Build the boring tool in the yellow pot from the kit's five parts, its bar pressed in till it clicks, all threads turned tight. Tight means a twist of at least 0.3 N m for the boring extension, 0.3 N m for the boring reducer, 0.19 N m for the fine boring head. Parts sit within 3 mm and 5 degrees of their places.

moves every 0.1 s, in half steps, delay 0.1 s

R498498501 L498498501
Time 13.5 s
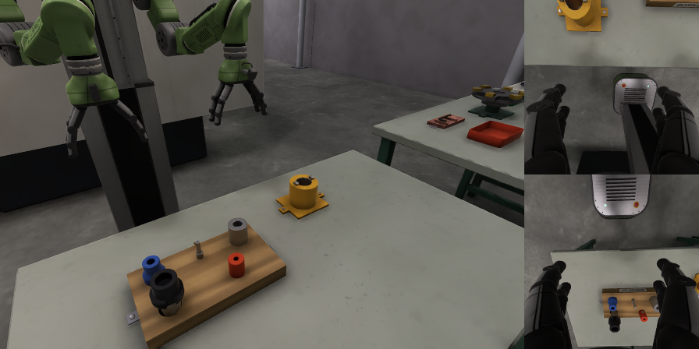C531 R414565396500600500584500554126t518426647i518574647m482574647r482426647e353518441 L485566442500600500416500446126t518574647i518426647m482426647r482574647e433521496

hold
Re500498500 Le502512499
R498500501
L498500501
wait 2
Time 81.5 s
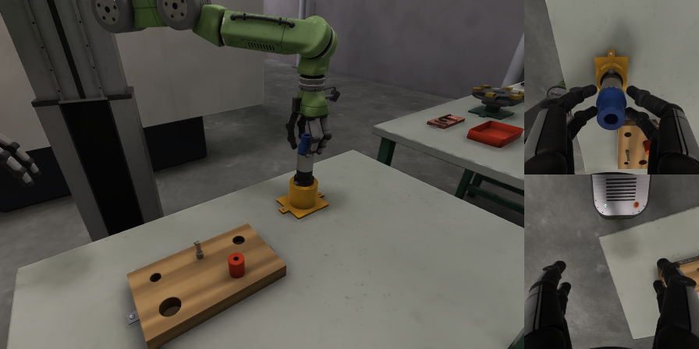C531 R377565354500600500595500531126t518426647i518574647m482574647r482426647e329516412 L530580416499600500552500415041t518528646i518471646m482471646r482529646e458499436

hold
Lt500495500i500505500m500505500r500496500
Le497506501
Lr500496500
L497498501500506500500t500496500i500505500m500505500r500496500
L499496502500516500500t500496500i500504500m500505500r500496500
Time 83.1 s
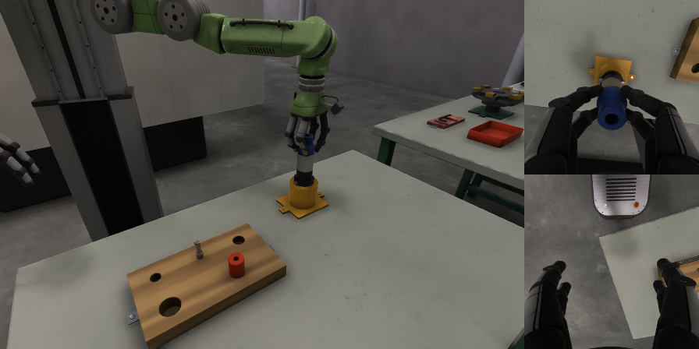C531 R377565354500600500595500531126t518426647i518574647m482574647r482426647e329516412 L530579416500600500412500452023t519520646i518481646m482481646r482520646e457505436

L497498501500612500500
L497496501500612500500
L497496501500612500500
L497496501500614500500
L497496501500614500500
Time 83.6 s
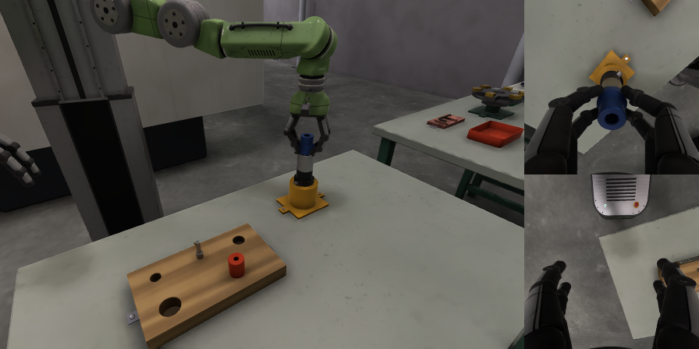C531 R378565354500600500595500531126t518426647i518574647m482574647r482426647e329516412 L530580416500600500408500538023t519520646i518481646m482481646r482520646e456508436

L497496501500612500500
L497496501500612500500
L496496502500612500500
L497496501500612500500
L497496501500612500500
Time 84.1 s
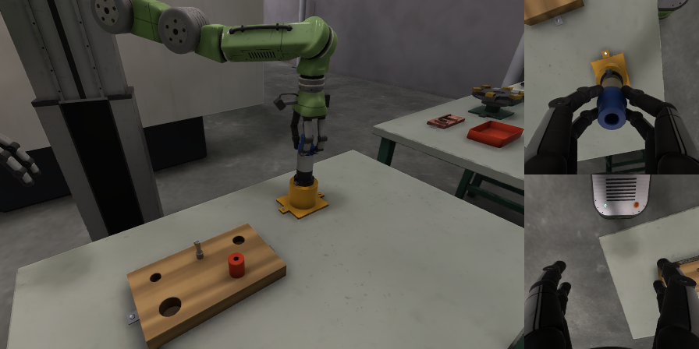C531 R378565354500600500595500531126t518426647i518574647m482574647r482426647e329516412 L530580416500600500492500600023t519520646i518481646m482481646r482520646e456512436

L497496501500612500500
L498496503500612500500
L498496503500612500500
L499496502500612500500
L497496501500612500500
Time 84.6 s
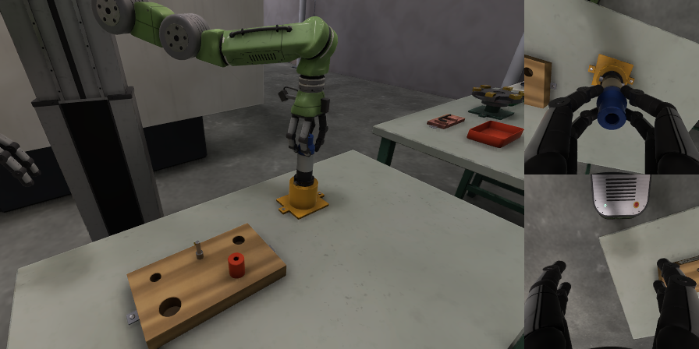C531 R377565353500600500595500531126t518426647i518574647m482574647r482426647e329516412 L530580416500600500579500561023t519520646i518481646m482481646r482520646e456516436

L497496501500612500500
L499496502498612499500
L499496502498612499500
L497496501500612500500
L497496501500612500500
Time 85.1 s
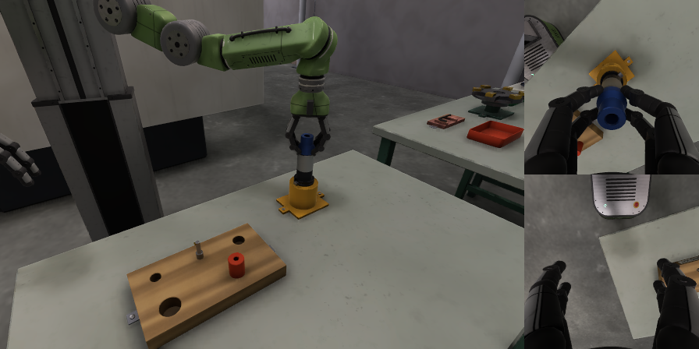C531 R377565354500600500595500531126t518426647i518574647m482574647r482426647e329516412 L530580416500600500595500468023t519520646i518481646m482481646r482520646e456519436

L499496502500606500500
L499496502498568499500
L497496501500528500500
Le501534498
Lt499491497i500513495m500513496r500487496
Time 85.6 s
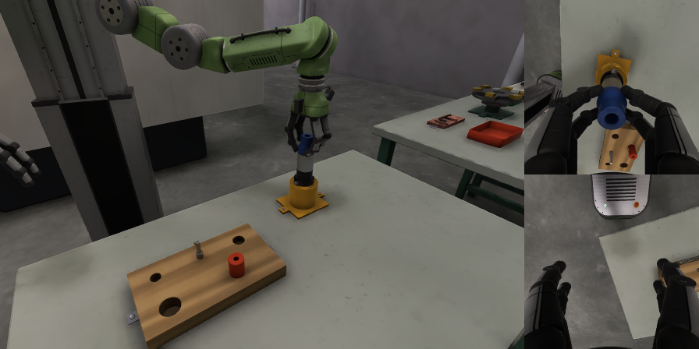C531 R377565354500600500595500531126t518426647i518574647m482574647r482426647e329516412 L530580416499600500567501426023t519520646i518481646m482481646r482520646e456520436

Lt500495498i500508497m500508497r500492497
Lt500498499i500503499m500503499r500497499
Lt500501500i500499500m500500499r500501500
L497498501498498499500t500501500m500499500r500501500
L497498501498494499500t500502500i500499500m500499500r500502500
L496498502500484500500t500502500i500498500m500498500r500502500
L496498502500468500500t500506500i500493500m500494500r500506500
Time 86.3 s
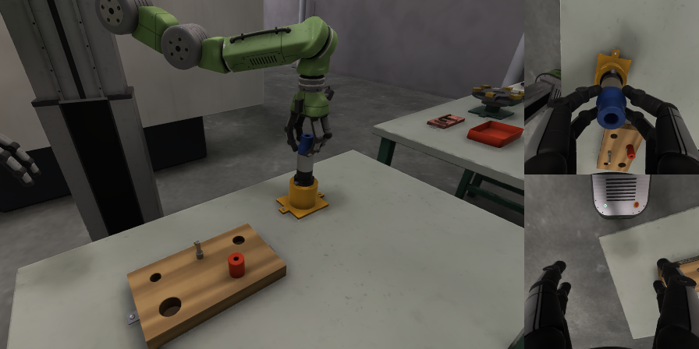C531 R377565354500600500595500531126t518426647i518574647m482574647r482426647e329516412 L530580416500600500571500429029t519523646i518478647m482478647r482522646e456520436

L497500501500434500500t500506500i500492500m500493500r500506500
L499500502500402500500i500494500m500495500
L499498502500386500500i500498500
L498498503500384500500
L496498502500384500500
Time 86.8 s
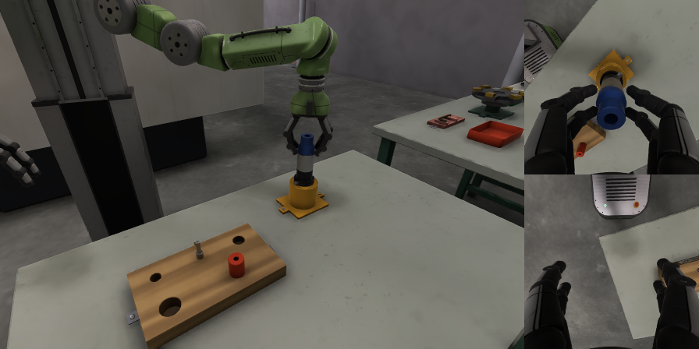C531 R377565354500600500595500531126t518426647i518574647m482574647r482426647e329516412 L530580416500600500600500502041t519529646i518471647m482472647r482528646e456518437

L497498501500382500500
L497496501500382500500
L497498501500384500500
L497498501500382500500
L497498501500382500500
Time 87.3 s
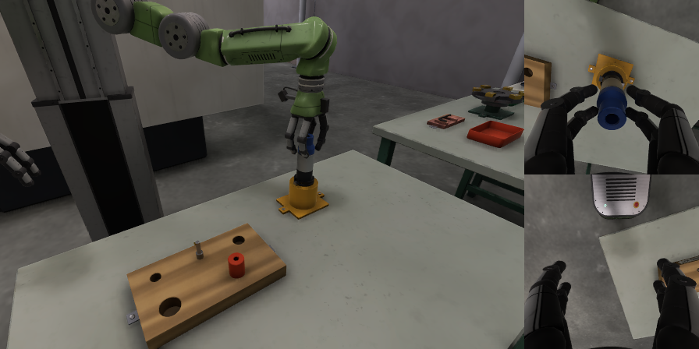C531 R377566353500600500595500531126t518426647i518574647m482574647r482426647e329516412 L530580416500600500549500587041t519529646i518472647m482472647r482528646e456514436

L498496503500384500500
L499498502500384500500
L499498502500384500500
L497498501500382500500
L497498501500382500500
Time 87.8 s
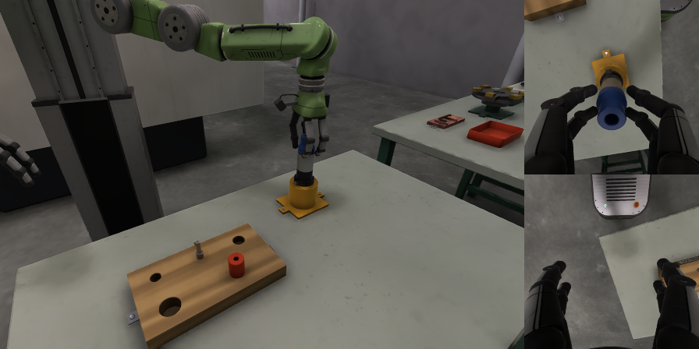C531 R377565354500600500595500531126t518426647i518574647m482574647r482426647e329516412 L530580416500600500450500586041t519529646i518472647m482472647r482528646e456510436

L497498501500384500500
L496496502500384500500
L498496503498384499500
L499498502501384498500
L497498501500382500500e501492498
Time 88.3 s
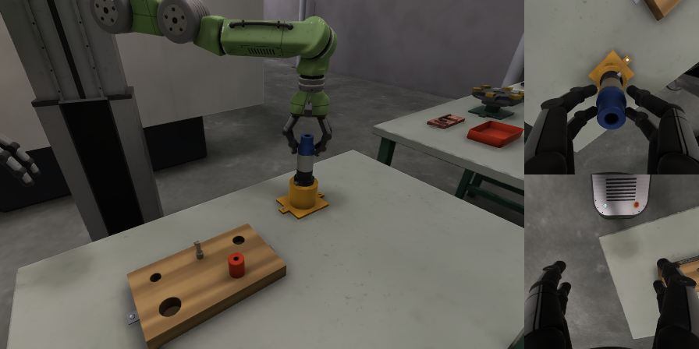C531 R377565354500600500595500531126t518426647i518574647m482574647r482426647e329516412 L530580416500600500400500501041t519529646i518472647m482472647r482528646e457505436

L497498501500382500500e500502500
L497498501500384500500
L497498501500384500500e500498500
Re500498500 L497496501501382498500e497506501
L496498502501382498500
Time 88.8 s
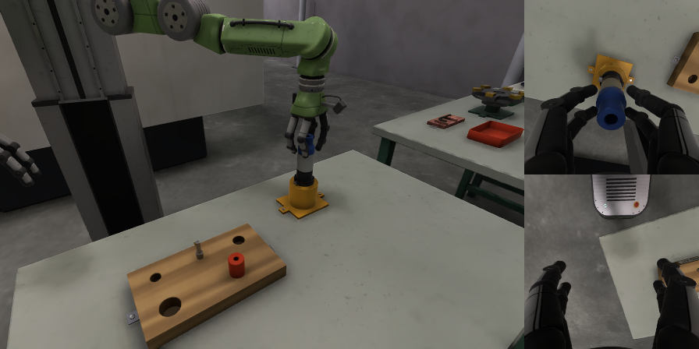C531 R377565354500600500595500531126t518426647i518574647m482574647r482426647e329517412 L530580416500600500449500414041t519529646i518472647m482472647r482528646e457505436

L497498501500382500500
L499498502500384500500
L499498502500390500500
L499498502501428498500
hold
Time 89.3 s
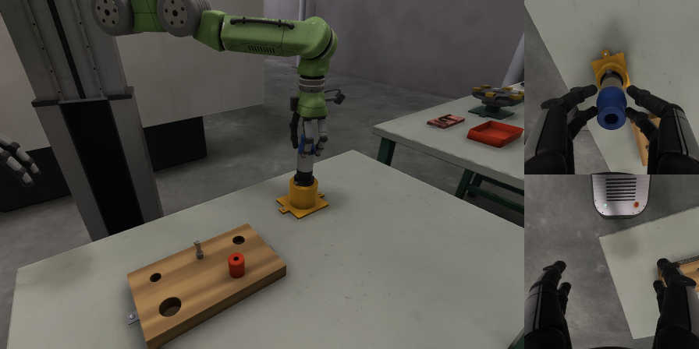C531 R378565354500600500595500531126t518426647i518574647m482574647r482426647e329516412 L530580416500600500537500407041t519529646i518472647m482472647r482528646e457502436

hold
hold
Lt500496500i500505500m500505500r500496500
Le499506502
L497498501498502499500t500496500i500505500m500505500r500496500
L496498502500506500500t500496500i500505500m500505500r500496500
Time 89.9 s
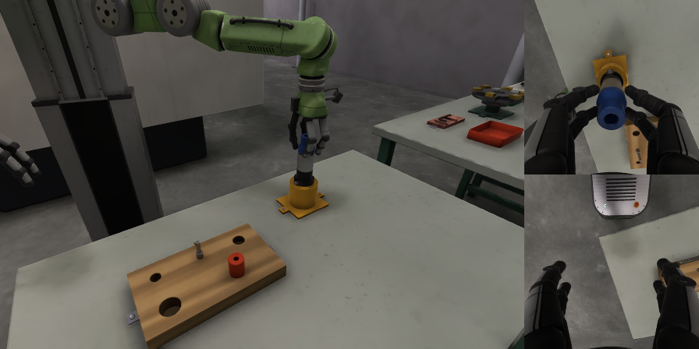C531 R377566354500600500595500531126t518426647i518574647m482574647r482426647e329517412 L530580416500600500538500408033t519525646i518476647m482476647r482525646e457503436

L497496501500516500500t500496500i500505500m500505500r500496500
L497498501500532500500t500496500i500505500m500505500r500496500
L497498501500564500500t500496500i500501500m500505500r500496500
L497498501500592500500t499501500m500499500r500495500
L497498501500606500500t499498499i500506498m500505498r500496499
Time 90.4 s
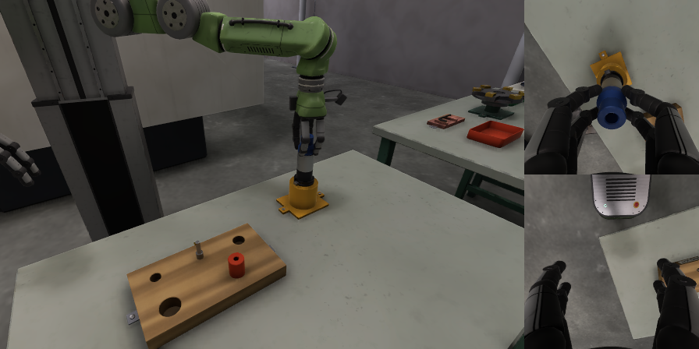C531 R377565354500600500595500531126t518426647i518574647m482574647r482426647e329517412 L530580416500600500497500400027t519521647i518478647m482480647r482521647e457504436

L499500502500610500500t499493498i500514496m500512496r500490497
L499498502499612502500t500489496i500519493m500519493r500485494
L497498501499612502500t500489496r500485494
L497498501498612499500
L497496501498612499500m500516494
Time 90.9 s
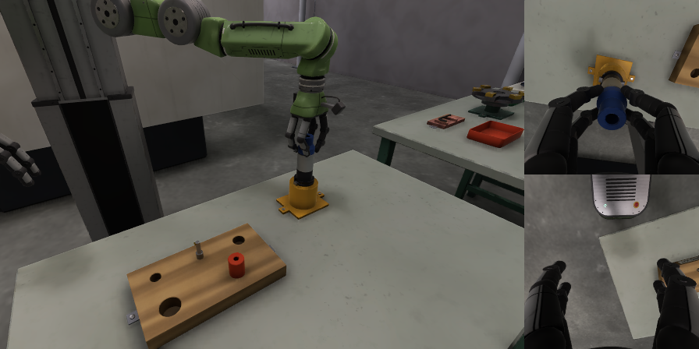C531 R378565354500600500595500531126t518426647i518574647m482574647r482426647e330517412 L530580416500600500421500439023t519520646i518481646m482481646r482519646e457507436

L497496501500612500500
L497496501500610500500
L497496501500610500500
L497496501500610500500
L497496501500612500500
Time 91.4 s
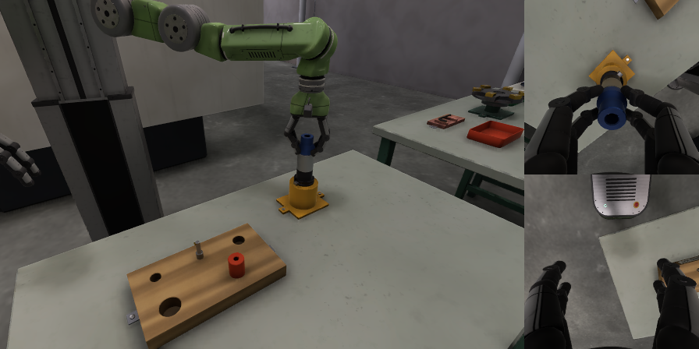C531 R378565354500600500595500531126t518426647i518574647m482574647r482426647e329517412 L530580416500600500409500541023t519520646i518481646m482481646r482519646e456511436

L496496502500612500500
L496496502500612500500
L496496502500610500500
L496496502500610500500
L496496502500612500500
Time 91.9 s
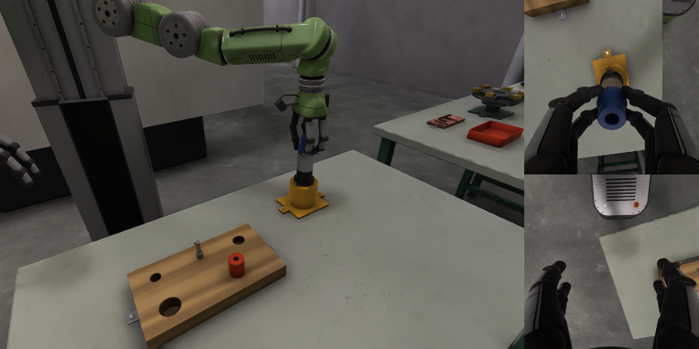C531 R378565353500600500595500531126t518426647i518574647m482574647r482426647e329517412 L530580416500600500484500599023t519520646i518481646m482481646r482519646e456514437

L496496502500612500500
L496496502500612500500
L496496502500612500500
L496496502500608500500
L496496502500598500500
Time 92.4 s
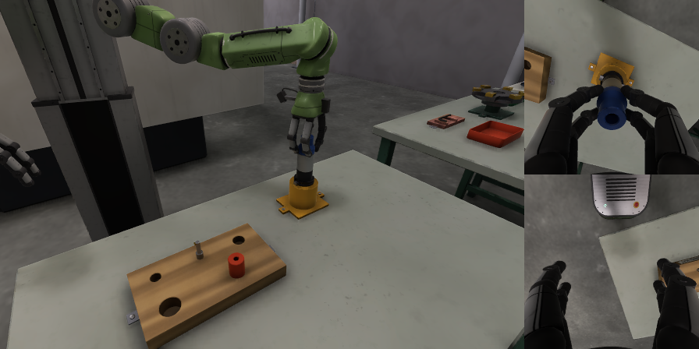C531 R377565353500600500595500531126t518426647i518574647m482574647r482426647e329517412 L530580416500600500573500568023t519520646i518481646m482482646r482519646e456518437

L496496502500586500500
L496496502501570498500
L498496503501558498500
L499496502500548500500
L499496502500540500500
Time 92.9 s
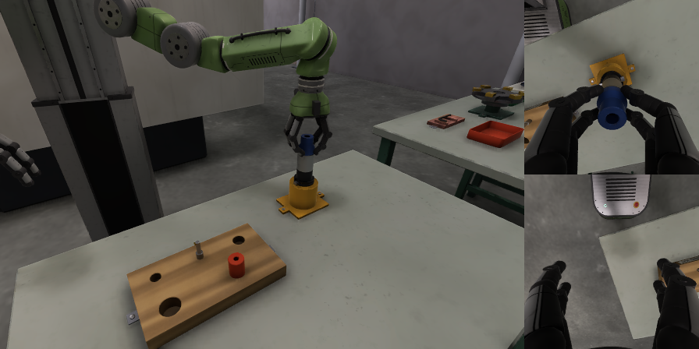C531 R377565353500600500595500531126t518426647i518574647m482574647r482426647e329517412 L530580416500600500599500515023t519520646i518481646m482482646r482520646e456520436

L498496503500534500500
L498496503500530500500m500514495r500484494
L499498502500500500500
hold
hold
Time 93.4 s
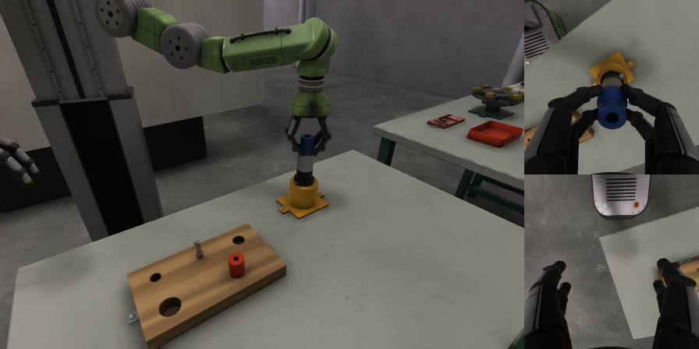C531 R377565353500600500595500531126t518426647i518574647m482574647r482426647e329517412 L530580416500600500600500505023t521519646i518480646m482483646r482519646e456520436

hold
hold
hold
L498498503500510500500i500519493m500514494r500483493
L498498503500518500500
L498498503500524500500
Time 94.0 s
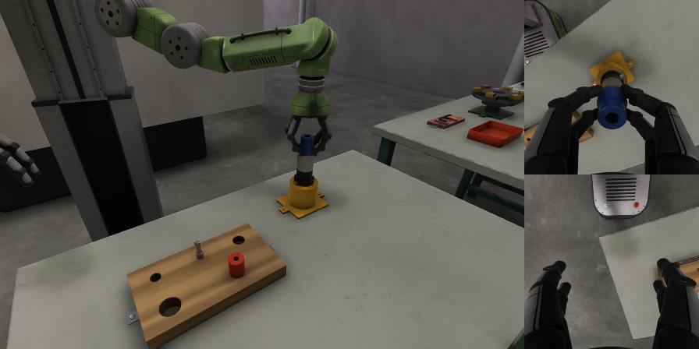C531 R377566353500600500595500531126t518426647i518574647m482574647r482426647e329517412 L530580416499600500600501499022t521518645i518480646m482484646r482519646e456520436

L498498503500524500500
L498498503500520500500
L499498502500494500500t496491497m500514494r500484494
hold
hold
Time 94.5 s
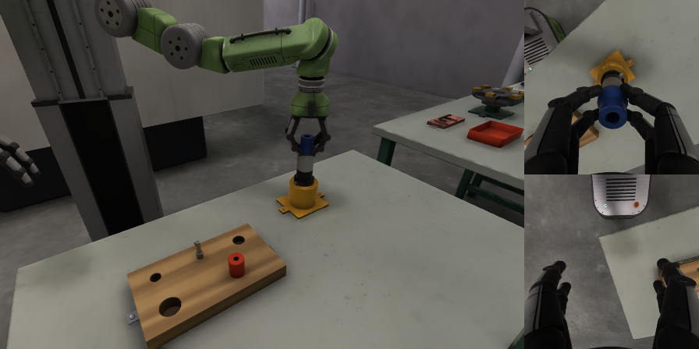C531 R377565354500600500595500531126t518426647i518574647m482574647r482426647e329517412 L530580415499600500600501497022t522518646i518480646m482485646r482518645e456520436

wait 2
Lt499495498i500510497m500507497r500492497
L497498501t499500500i500501500m500500501r500499500
Lt500501500i500499500m500499500r500501500
L496496502t499502500i500499500m500498500r500502500
L496496502t499503500i500498500m500497500r500502500
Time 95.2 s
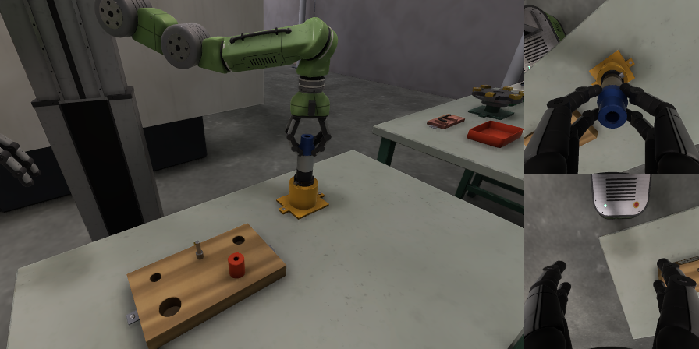C531 R377565354500600500595500531126t518426647i518574647m482574647r482426647e329517412 L530580415499600500600501496025t523519646i518478647m482484646r482520646e456520436

L496494502t499504500i500498500m500496500r500503500
Lt497510500i500492499m500486500r500510500
L499494502t497512501i500493500m500484501r500512501
Lt497511501r500512501
Lt498503500i500498500m500496500r500503500
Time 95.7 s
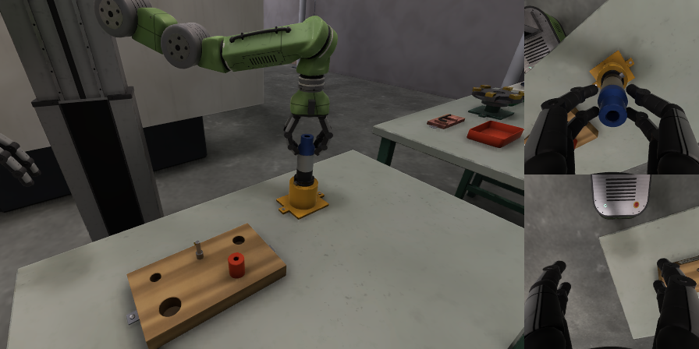C531 R377565354500600500595500531126t518426647i518574647m482574647r482426647e329517412 L530579416499600500600501496042t520530646i518472646m482472646r482529646e456520436

L497500501501500498500t498499500r500499500
Lt499497500m500502500r500497500
L497494501t500496500i500504500m500505500r500495500
L496486502t500496500r500495500
L496470502t500496500i500504500m500504500r500495500
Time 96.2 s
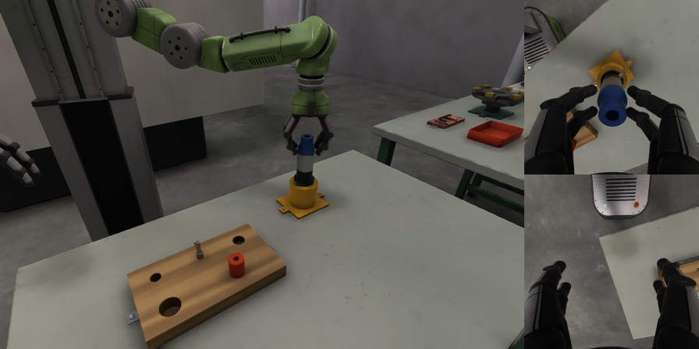C531 R377565354500600500595500531126t518426647i518574647m482574647r482426647e329517412 L530579415500600501600500495039t519528646i518473646m482473646r482528646e456520436

L497452501i500504499m500504499r500496499
L497438498498490499500t500493499i500510498m500510498r500490498
L493432493500472500500t500499500i500502500m500501500r500498500
L483440479499446502500t500495499i500507499m500507499r500493499
L471458457499424502500t500502501i500495501m500496501r500504501
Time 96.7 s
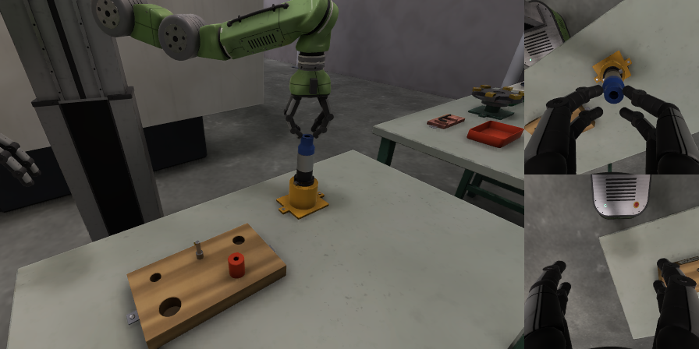C531 R377565354500600500595500531126t518426647i518574647m482574647r482426647e329517412 L529564413500600500599500515028t519523646i518480646m482479646r482521646e455513436

L461482440500406500500r500504501
L457500432500392500500t500503501m500495501
L455514431499384502500
L455524434499382502500
L459532436500384500500
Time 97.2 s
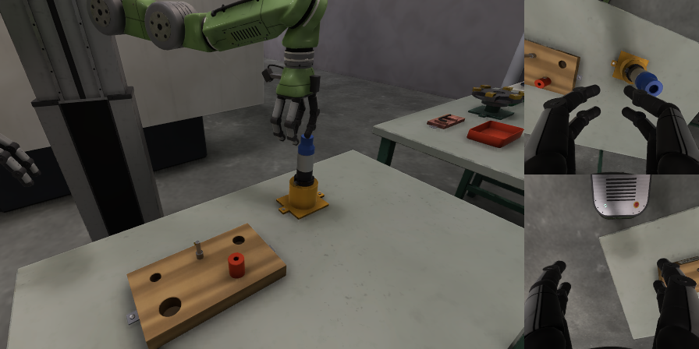C531 R377566353500600500595500531126t518426647i518574647m482574647r482426647e329517412 L518565397500600500547500588033t519525647i518475646m482475646r482525647e450508431

L459538439498384499500
L459542439498384499500
L461542440498384499500
L461544440498382499500
L461546440498382499500
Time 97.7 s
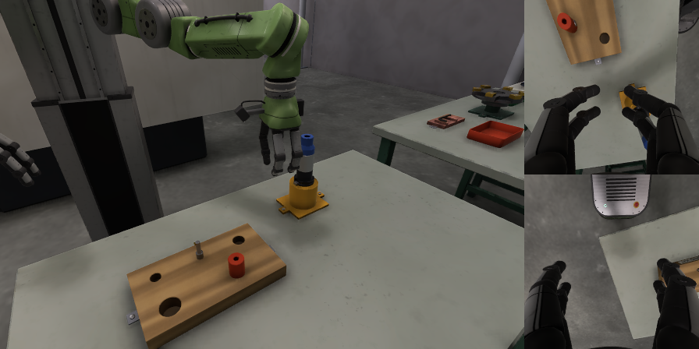C531 R377565354500600500595500531126t518426647i518574647m482574647r482426647e329517412 L509576380500600501448499586034t519525647i518475646m482475646r482525647e447507426

L460546442497384501500
L461546443497384501500e499506473
L463546441498384499500
L463546441498384499500
L461544440498386499500
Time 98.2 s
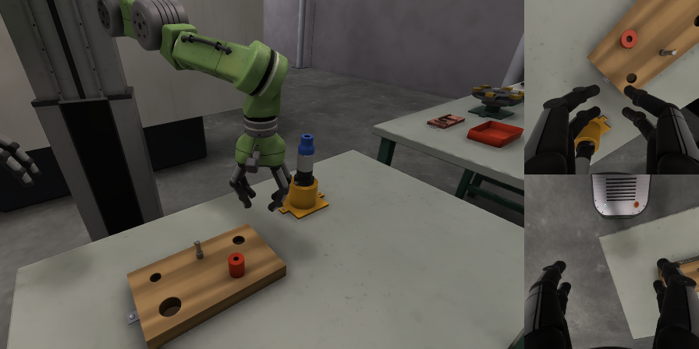C531 R377565353500600500595500531126t518426647i518574647m482574647r482426647e329517412 L499589365500600501400500500034t519525647i518475646m482475646r482525647e447508419

L461546443498394499500
L463544444498412499500
L464542447498432499500
L468534452498456499500
L474528463498478499500
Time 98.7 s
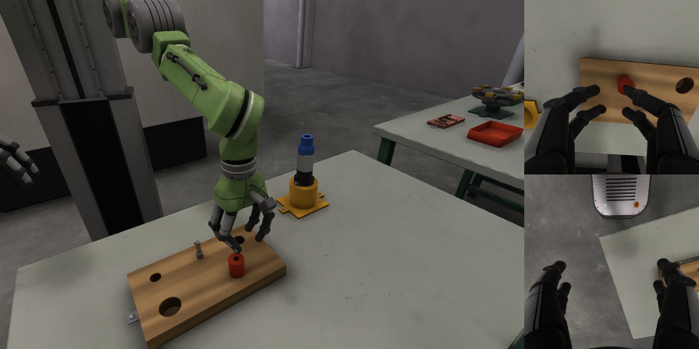C531 R377565353500600500595500531126t518426647i518574647m482574647r482426647e329517412 L490600350500600501424500435034t519525647i518475646m482475646r482525647e448508408

L483516474
L491508489
L495502497
L497500501
hold
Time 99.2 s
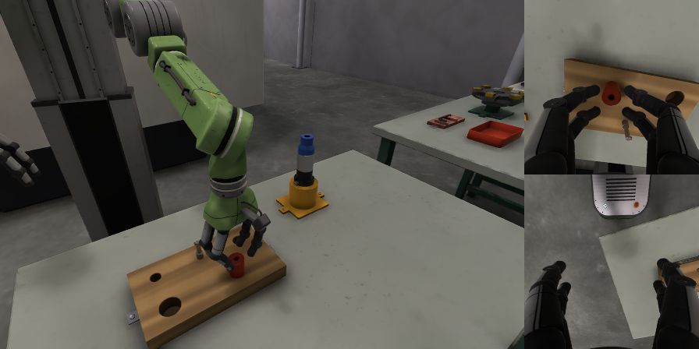C531 R377565354500600500595500531126t518426647i518574647m482574647r482426647e329517412 L488603347500600500426500433034t519525647i518475646m482475646r482525647e448509405

hold
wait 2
Re500492500 L499504502t500495500i500504500m500504500r500495500
L499514502
L499528502t500495500m500504500r500495500
L499538502t500495500i500504500m500504500r500495500
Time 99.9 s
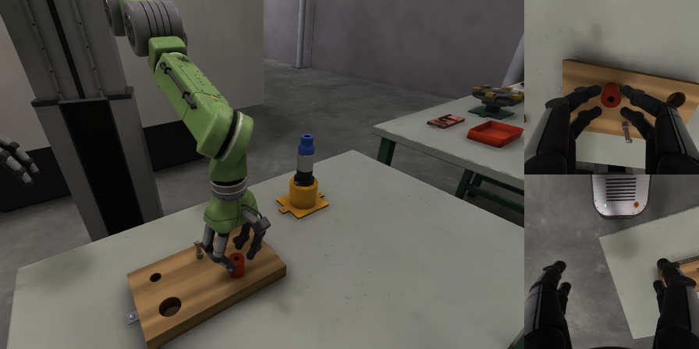C531 R377565354500600500595500531126t518426647i518574647m482574647r482426647e329516412 L488606347500600500426500433026t519520647i518479646m482479646r482520647e449510404

L499538502t500495500i500504500m500504500r500495500
L499530502t500495500i500504500m500504500r500495500
L499518502t500495500i500504500m500504500r500495500
L499508502t500495500i500504500m500504500r500495500
L497502501t500497500i500504500m500504500r500495500
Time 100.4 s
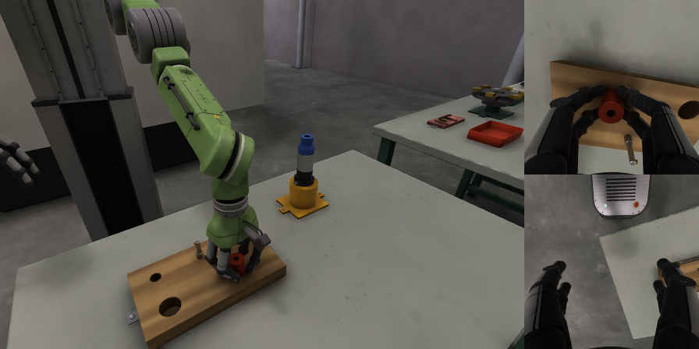C531 R377565353500600500595500531126t518426647i518574647m482574647r482426647e329516412 L488613347500600500426500433013t519513647i518484646m482484646r482514647e450512402

Lt500501500i500504500m500501500r500495500
Li500504500m500499500r500494500
Lt500496499i500504499m500505499r500495498
Lt500490496i500510495m500512495r500489494
Lt500486494i500516492m500519492r500483491
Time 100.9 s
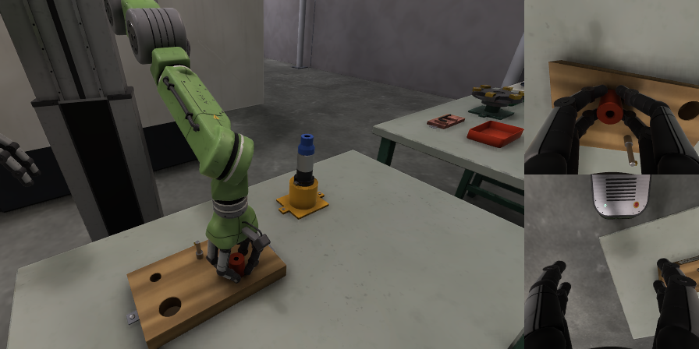C531 R377565353500600500595500531126t518426647i518574647m482574647r482426647e329516412 L488613346500600500426500433008t519511646i518487646m482485646r482510647e450512402

Lt500488494i500516492m500518492
hold
Re500490500 L499496502i500515494e504486493
L499488502t499490496e502488497
L499480502e497496505
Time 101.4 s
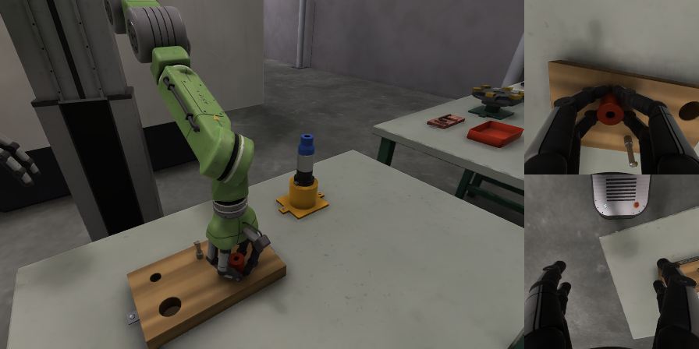C531 R377565353500600500595500531126t518426647i518574647m482574647r482426647e329514413 L488613347500600500426500433004t519508645i518488645m482488645r482509646e450511402

L499468502e490506515
L499454504e488506521
L505438513500494500500e487508530
L514430526500488500500e487512537
L522430539500478500500e493506539
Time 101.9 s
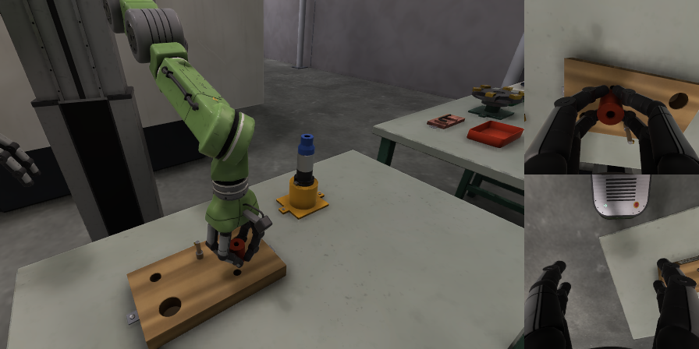C531 R377566353500600500595500531126t518426647i518574647m482574647r482426647e329514413 L490601349501600500429500430004t519508645i518488645m482488645r482509646e447513409

L529434551502472501500
L534440557502466501500
L536446561500464500500
L535448562500462500500
L537450563502462501500
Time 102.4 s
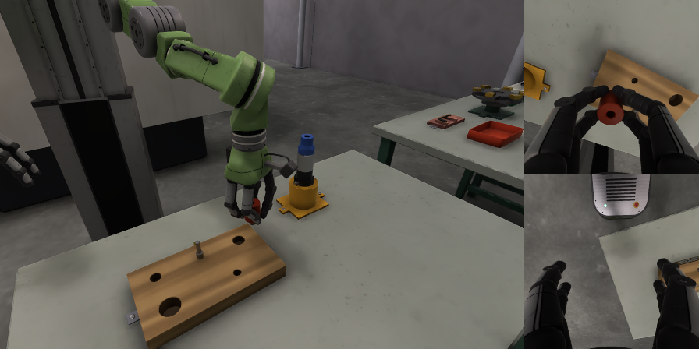C531 R377566353500600500595500531126t518426647i518574647m482574647r482426647e329514413 L498587363500600499451500413004t519508645i518488645m482488645r482509646e446510419

L537450566502460501500
L537454566500462500500
L537454566500462500500
L537454566503462499500
L539454565503462499500
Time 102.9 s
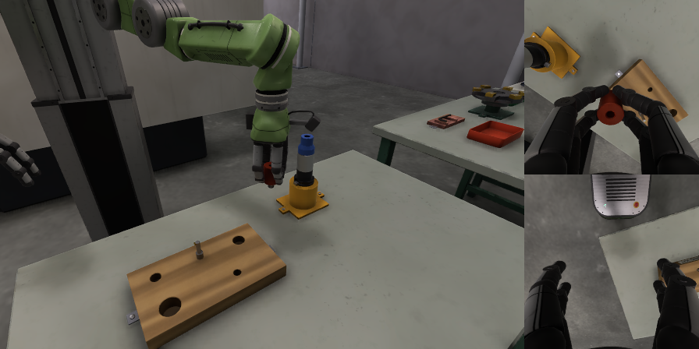C531 R377565354500600500595500531126t518426647i518574647m482574647r482426647e329514413 L508575379500600499484499401004t519508645i518488645m482488645r482509646e447506426

L537458566502462501500
L539456567500462500500
L537456566501462498500e512494518
L537458566501462498500e515496517
L537460566500464500500e519492515
